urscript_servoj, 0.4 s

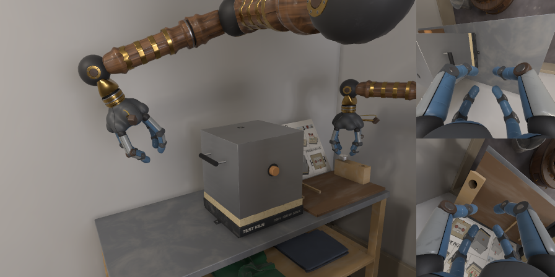R joints 77 63 -92 96 59 -90 -58, 628 -538 180, 4 -6 -100, 22 97 -5, 59, tips 0 -39 179, 38 0 179, 0 39 179, -39 0 179. L joints -19 98 107 97 -88 -98 -124, 663 372 347, 2 -45 -89, -67 65 -34, 53, tips 0 36 179, 36 0 179, 0 -36 179, -36 0 179. Torso joints 481. Base. Camera -170 613 600, 85 -46 -26, -49 -87 -5
servoj([1.3454, 1.0993, -1.5981, 1.6775, 1.0286, -1.5766, -1.0180]) # right
rq_move(178) # right
set_thumb([0.000, -0.039, 0.179]) # right
set_index([0.038, 0.000, 0.179]) # right
set_middle([0.000, 0.039, 0.179]) # right
set_ring([-0.039, 0.000, 0.179]) # right
servoj([-0.3379, 1.7035, 1.8746, 1.6926, -1.5350, -1.7062, -2.1589]) # left
rq_move(186) # left
set_thumb([0.000, 0.036, 0.179]) # left
set_index([0.036, 0.000, 0.179]) # left
set_middle([0.000, -0.036, 0.179]) # left
set_ring([-0.036, 0.000, 0.179]) # left
set_torso([0.481])
set_base([0.000, 0.000, 0.0000])

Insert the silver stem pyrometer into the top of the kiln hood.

servoj([1.2112, 1.1409, -1.5017, 1.3219, 1.1250, -1.5200, -1.3417]) # right
rq_move(179) # right
set_middle([0.000, 0.040, 0.179]) # right
servoj([-0.3371, 1.7032, 1.8751, 1.6929, -1.5348, -1.7066, -2.1604]) # left
set_index([0.037, -0.001, 0.179]) # left
set_base([0.000, 0.000, -0.0001])
